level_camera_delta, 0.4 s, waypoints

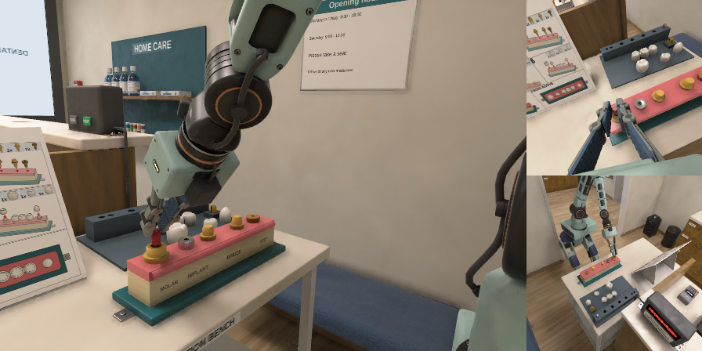R -159 178 488, -47 72 52, 73 -1 68, 13. Camera 315, 1 20 98, 100 -4 0

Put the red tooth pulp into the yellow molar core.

R499511499500500500487
